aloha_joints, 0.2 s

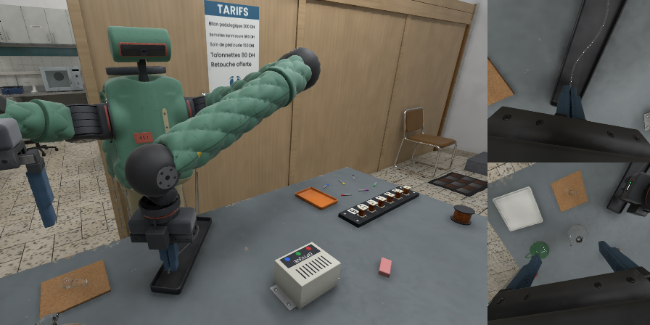R joints 113 47 -98 92 -74 98 -135, 823 -298 226, 0 0 -100, 0 100 0, 110. L joints 112 15 -114 94 113 -75 41, 756 -90 32, -6 4 -100, 49 87 0, 1. Torso joints 517. Camera 1182 -146 399, -83 43 -36, 47 88 -1
[1.950, 0.258, -1.983, 1.637, 1.970, -1.306, 0.723, 0.01, 1.979, 0.825, -1.711, 1.603, -1.298, 1.718, -2.363, 1.00, 0.517]

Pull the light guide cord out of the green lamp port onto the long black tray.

[1.944, 0.254, -1.989, 1.632, 1.974, -1.305, 0.719, 0.00, 1.979, 0.824, -1.711, 1.602, -1.298, 1.719, -2.363, 1.00, 0.517]
